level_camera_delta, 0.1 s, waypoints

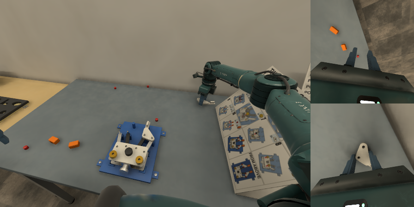R 279 472 581, 1 100 0, 63 -1 78, 38. L -450 314 197, 0 100 0, -70 0 -71, 31. Base. Head -17 40. Camera 485, 0 64 76, 100 0 0

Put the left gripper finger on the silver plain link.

R500498500499500501490 L500500500500501501500 B500500500 E501500
